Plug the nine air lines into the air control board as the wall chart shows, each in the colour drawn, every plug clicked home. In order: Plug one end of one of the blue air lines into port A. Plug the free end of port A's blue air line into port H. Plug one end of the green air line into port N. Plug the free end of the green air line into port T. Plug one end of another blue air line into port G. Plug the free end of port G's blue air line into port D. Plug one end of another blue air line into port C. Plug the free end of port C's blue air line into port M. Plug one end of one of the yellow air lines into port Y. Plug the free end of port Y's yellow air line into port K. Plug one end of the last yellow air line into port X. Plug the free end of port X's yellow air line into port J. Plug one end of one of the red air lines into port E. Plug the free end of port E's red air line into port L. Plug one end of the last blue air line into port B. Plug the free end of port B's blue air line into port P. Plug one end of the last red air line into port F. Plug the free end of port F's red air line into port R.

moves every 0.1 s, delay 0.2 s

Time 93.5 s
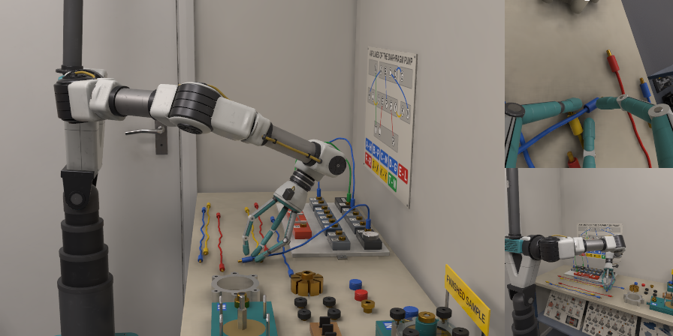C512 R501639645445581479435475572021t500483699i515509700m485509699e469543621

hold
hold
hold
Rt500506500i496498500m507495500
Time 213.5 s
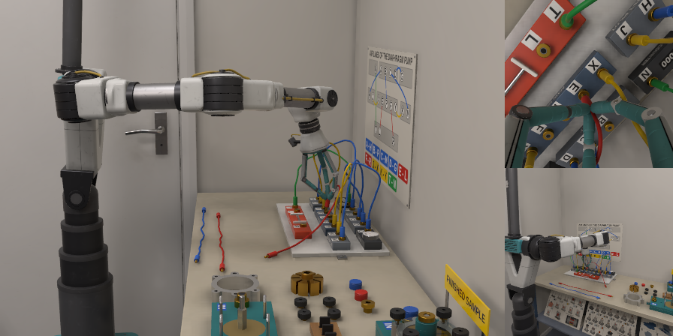C512 R555622726521598505594479525001t500496697i507505699m493504699e483540655

Rt500507497i480487491m521488491
Rt500508497i479487490m522488490
Rt500510496i478486489m523487489
Rt500511496i476485489m525486489
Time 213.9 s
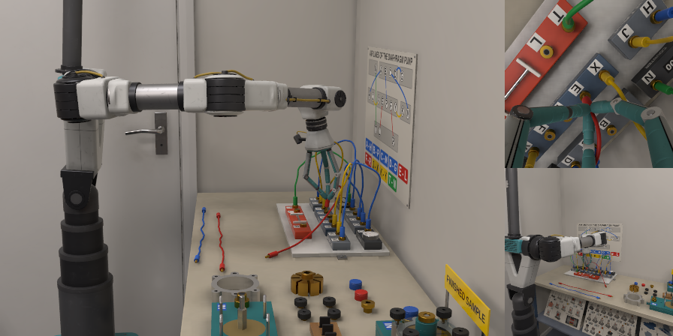C512 R555622726517598505595483525000t500496696i507505699m493503699e483540657

R497508500t500512495i475485488m526485488
R496511500t500513495i474484487m527485487
R495514500t500514494i473483486m528484486
R495517500i471483485m530483485
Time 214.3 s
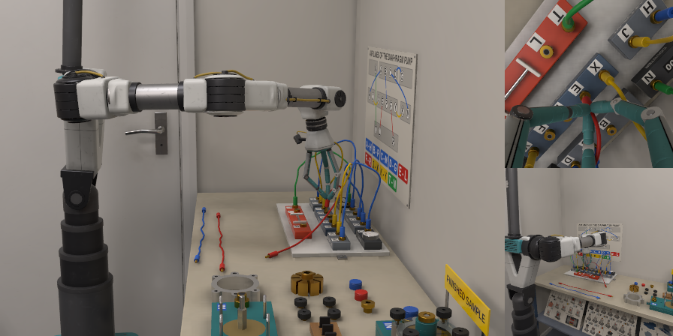C512 R555622726517598505595482525000t500496696i507505699m493503699e483540657

R495519500t500515493i470482484m531482484
R495520500t500516493i469481483m532481483
Rt500517492i468480482m533480482
R495517500t500517492i466479481m535479481
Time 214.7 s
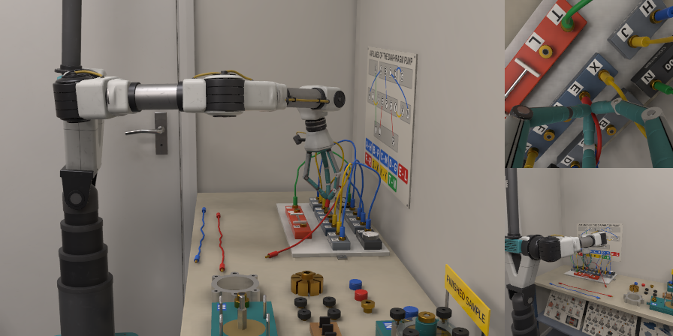C512 R555622726518598505595481525000t500497696i506506699m493505699e483540657

R495512500t500518492i465478481m536479480
R495506500t500519491i464477479m537478479e500500502
R496502501t500520491i463476479m538477478
R496500501t500521490i462476477m539477477
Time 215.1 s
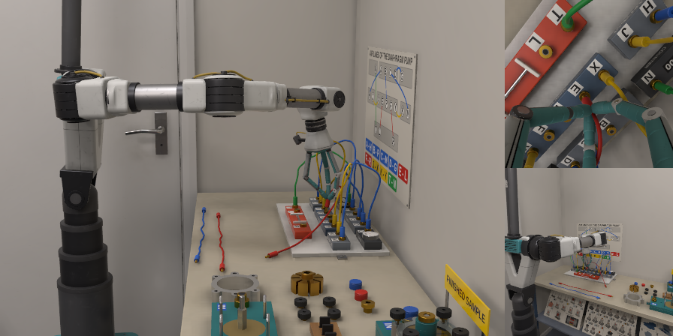C512 R555622726517598505595482525000t500498695i506506699m493505699e483540657

Rt500522490i461475476m540476476
Rt500522489i460476475m541477475
R497501500t500523489i459475474m542476474
Rt500524488i458475473m543476473
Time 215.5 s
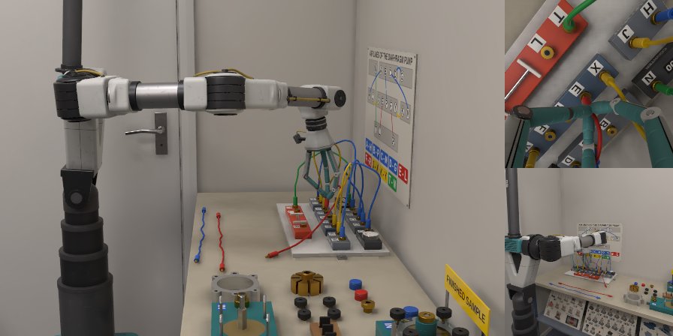C512 R555621726516599504595483526000t500498695i506504699m494503699e483539657

R497501500t500525488i457474472m544475472
Rt500525487i458475472
Rt500518492i466480480m535481480
Rt500495503i495497498m506498498
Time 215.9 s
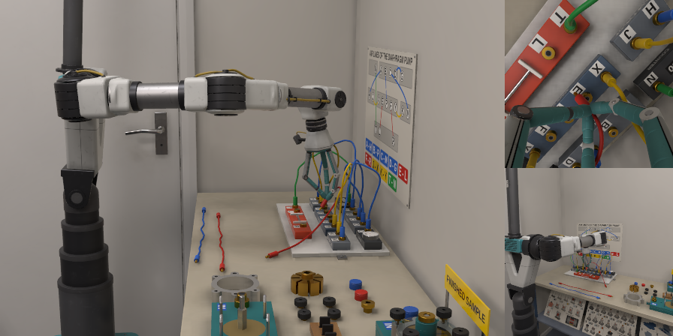C512 R554622726516599504595484526000t500498695i505503699m495502699e483539657

Rt500505499i483490492m518491492
R499500501t500514494i471483484m530485484
R498506501t500510496i476487488m524488488
R498513502t500496502i494497498m507498498
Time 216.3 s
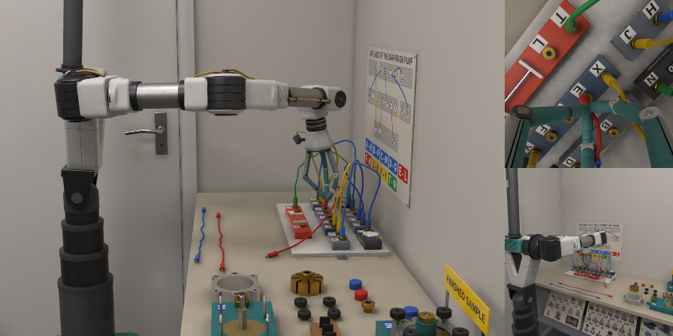C512 R554622726516599504595484526000t500497696i506503699m494501699e483539657

R498515502t500498502i491495497m509497497
R498513501i491495496
R497513500t500498502m510495496
R497513500i490493496
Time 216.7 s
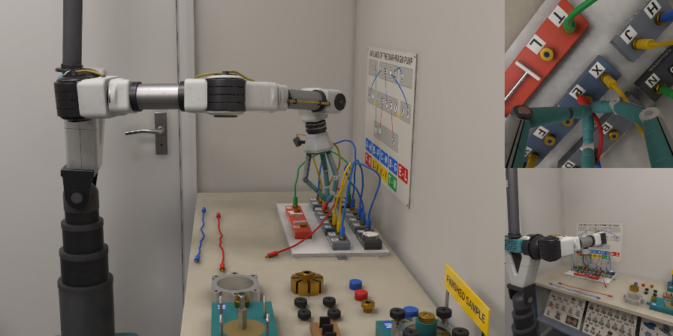C512 R554624726516599504595483526000t500499695i506505700m493504700e483541657

R498510500
R498507500
R498500500
R498494500
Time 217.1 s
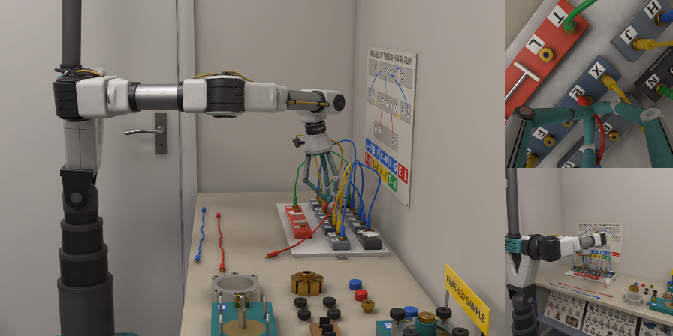C512 R554624726516599504595483526000t500500695i506506700m493504700e483541657

R499492501m511494496
R499492501
R499493501t500501500i488493494m513495495
Rt500497503i494497499m506499499
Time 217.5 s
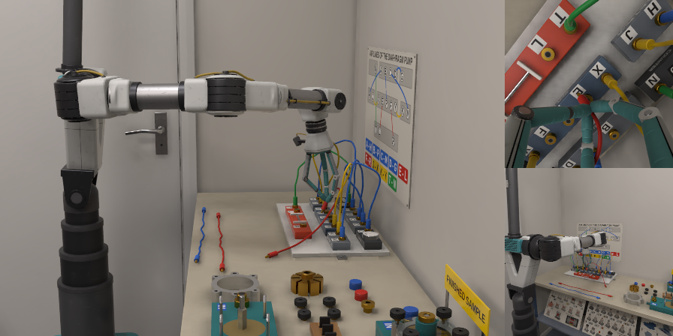C512 R554623726516599504595484526000t500497696i507503700m493502700e483540657

Rt500498503m507499499
Rt500499503i497499499m508498499
Rt500499500i494497497m507499497
Rt500514494i475486488m525488488
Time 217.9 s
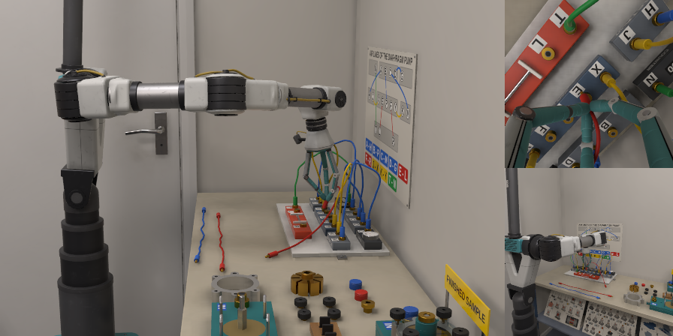C512 R554622726515599504595484526001t500495699i507503702m492502702e483539657

Rt500528486i458477475m541479475
Rt500531485i455475472m545477472
Rt500525488i462479477m538480477
Rt500519492i469482483m532484483
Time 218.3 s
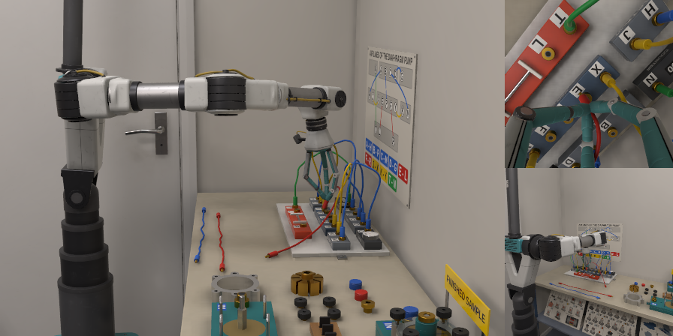C512 R554622726515599504595484526000t500497698i505503700m494501701e483539657

Rt500514495i476486488m525488488
R498496501500500498500t500509497i482490492m518491492
R497491501500500494500t500505499i487493495m513494495
R495490500501500488500m514494494
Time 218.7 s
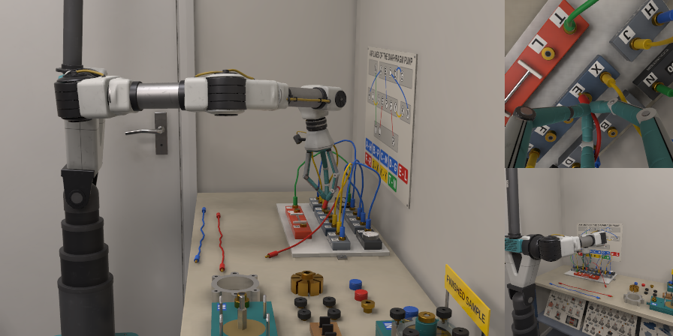C512 R554622726516599504595484526000t500497698i505503701m494501701e483539657

R493491500501500482500t500506498i485492493m516493493
R491494500501500477500t500506498i486492494m515494494
R490495501501500476500t500505498m514494494
R491496502501500478500
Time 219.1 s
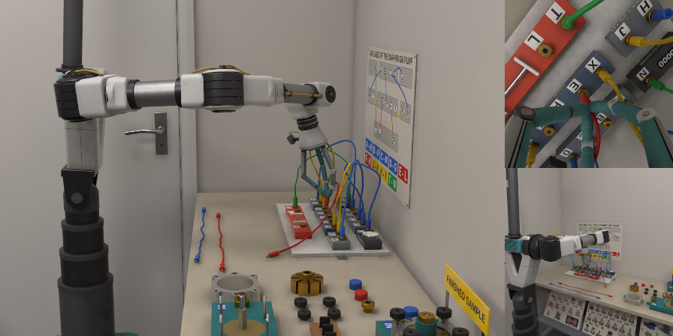C512 R554619726534594505591466525000t500497698i506503701m493501701e481535649

R493497502501500482500
R495498502501500489500
hold
R498498501500500498500
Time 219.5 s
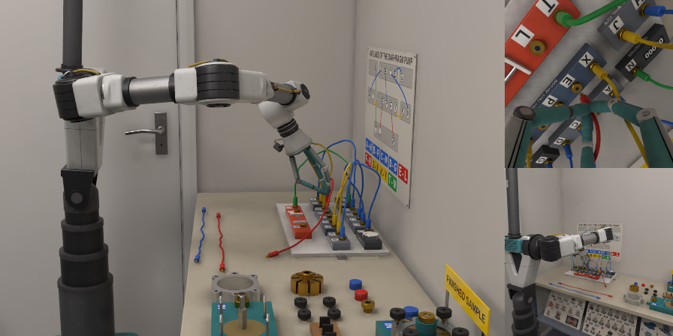C512 R553618726554584506581447525000t500496698i506503701m493501701e479532644

hold
R499499501
hold
hold
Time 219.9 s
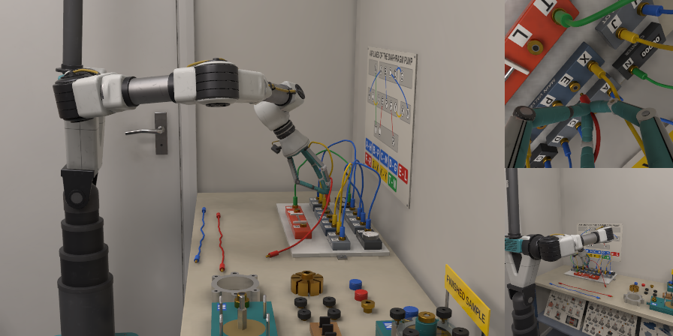C512 R553617726555583506580445525000t500496698i506503701m493501701e479532643

R499501501499500505500
R500502501499500510500
R501503502498500512500
R501504502499500511500
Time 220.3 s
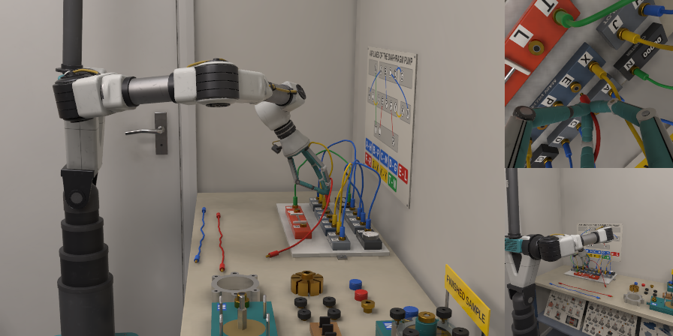C512 R553618726551586505582449525000t500496698i506503701m493501701e479532644

R500503501499500507500
R501503500
R501503500
R501503500
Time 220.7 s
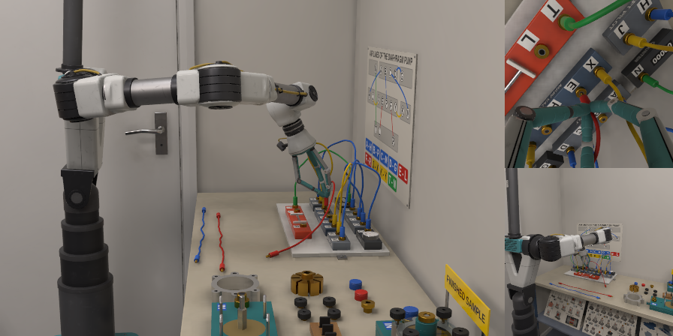C512 R553620726542590504587458526000t500496698i506503701m493501701e480534647

R500504500
R499505501
hold
Rt500505499
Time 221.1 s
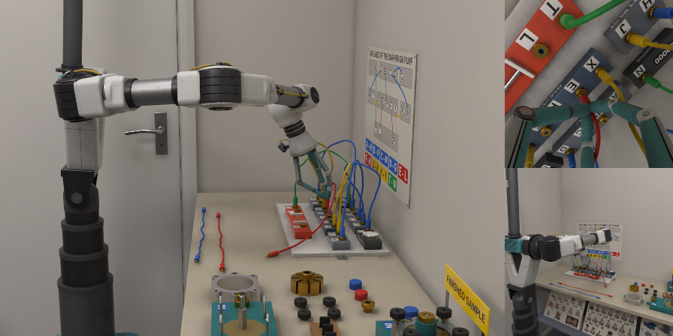C512 R553621726542590504587458526000t500496698i506503701m493501701e481535647

R498503500
hold
hold
hold
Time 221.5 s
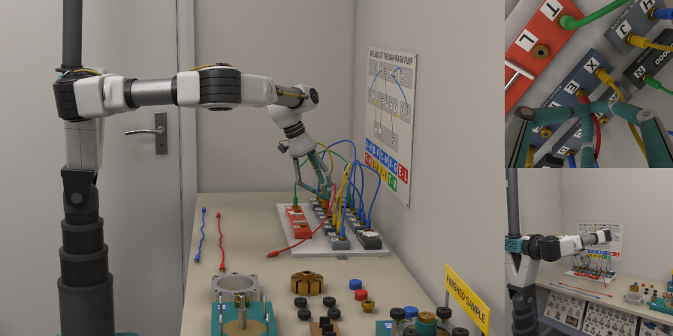C512 R553622726543590504587458526000t500497698i506504701m493502701e481535647

R502503499500500508500
R504503499499500516500
R506504499499500522500
R506504500500499523500
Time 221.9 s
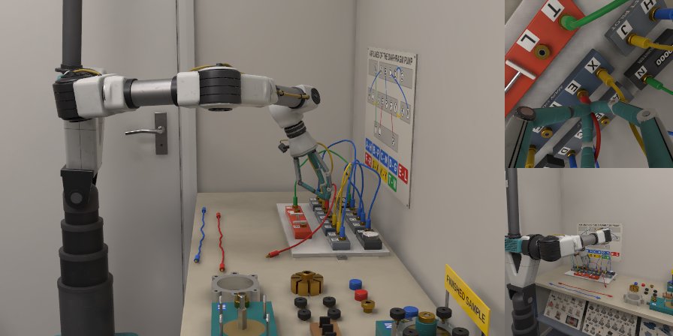C512 R553622726536593504590464526000t500497698i506504701m493502701e481536649

R503505500500499517500
hold
hold
hold
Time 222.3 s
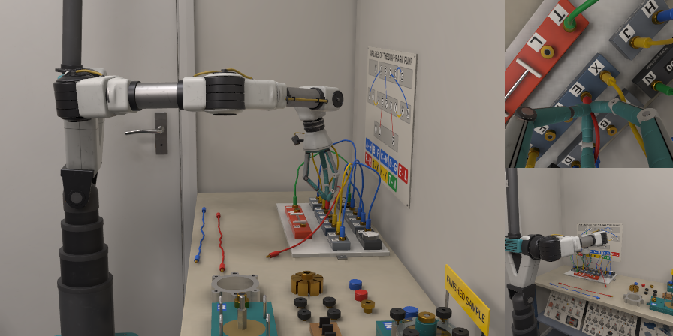C512 R554622726517598505595483526000t500497698i506504701m493502701e483539656

hold
hold
R497509501
R496513502
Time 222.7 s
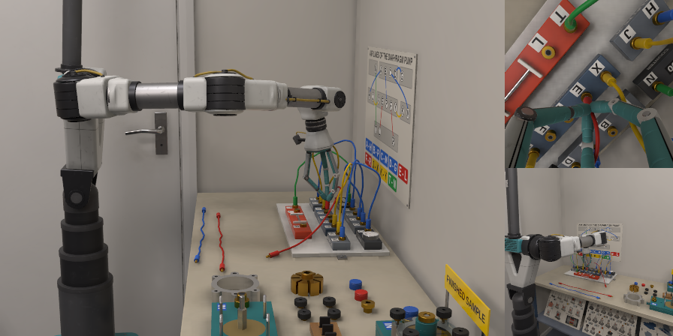C512 R554622726516599505595483526000t500497698i506504701m493502701e483539657

R496515501
R496517501
R498516500
Rt500505498i485491494m517493494
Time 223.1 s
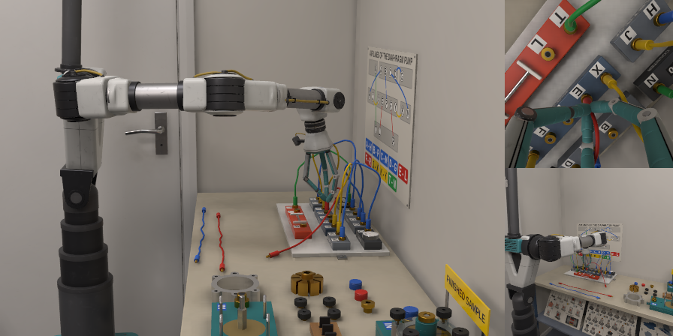C512 R554623726517598505595483526000t500497698i506504701m492502701e483540657

R498511500499500502500t500506498i484490493m518492493
R498508500t500507497i482489492m520491492
R498503500t500508497i481488492m521490492
R498499500t500509497i480488491m522489491
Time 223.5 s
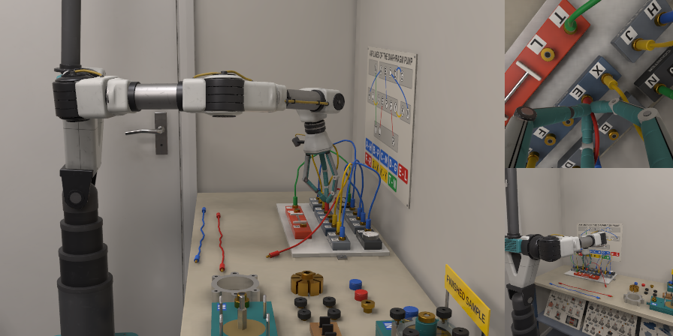C512 R554624726516599505595483526000t500498698i506504701m492503701e483541657

R498497501t500510496i478487490m524489490
R498497501t500512495i477486489m525488489
Rt500513495i475486488m526487488
Rt500514494i474485487m527487487
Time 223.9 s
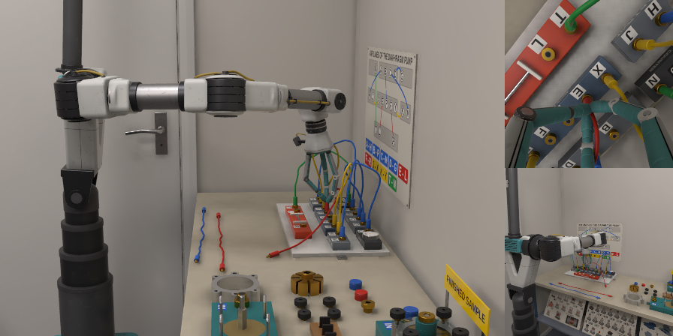C512 R554623726515599504595484526000t500497698i506504701m492502701e483540657

Rt500512495i478487489m524488489
Ri477486489m524488489
Rt500513495i476486488m525487488
Rt500515494i475485487m527487487
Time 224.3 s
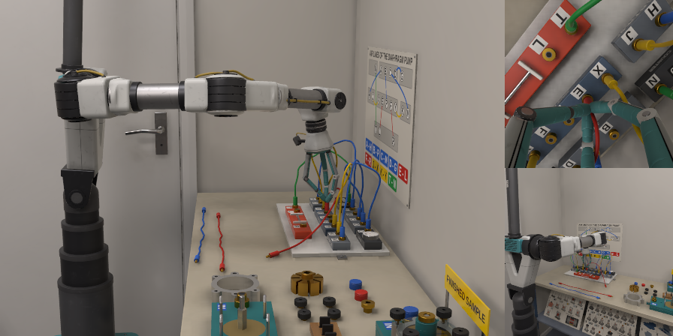C512 R554623726515599504595484526000t500497698i505503701m493502701e483540657

Rt500512495i478487489m524488489
Rt500502498i490494494m511496494
R499500501t500490501i505502498m497504498
Rt500486502i510505499m492507499
R495496499t500487502i510506499m492508499
R488492498t500495500m493507500
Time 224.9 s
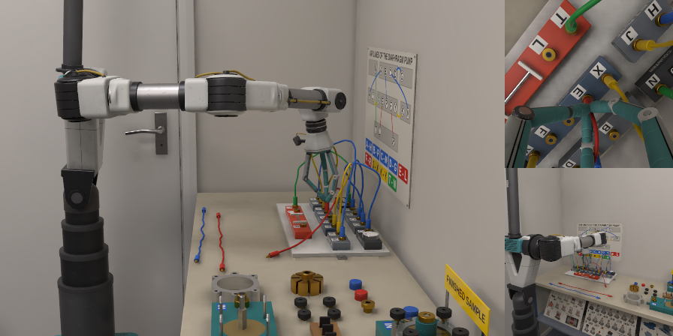C512 R554623726515599504595484526005t500491698i508504699m491503699e483540657

R481487495500504501500t500499500m495505500
R476481494500510502500e496485486
R475475494499518504500i499500500m499500500
R477471494499527505500m502498500
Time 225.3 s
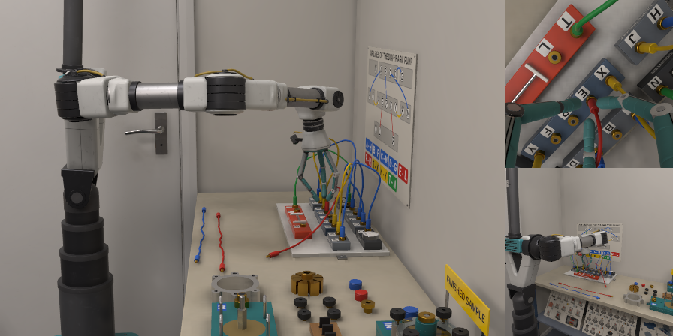C512 R550621725515599504596485524025t500483699i517509699m483511699e482537653

R479469496498533506500m503497500
R482469495497536506500i499499501
R482470496496538506500
R481473494496538505500
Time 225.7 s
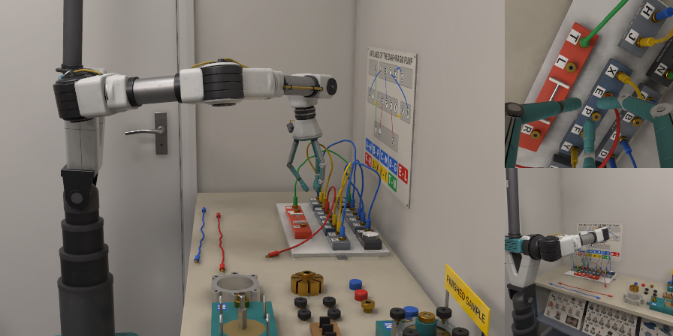C512 R542612722510599499599490494023t500482700i516509699m485509699e482530653

R479476493495539504500
R477479490494539503500
R476482489493539503500
R475487487493538502500
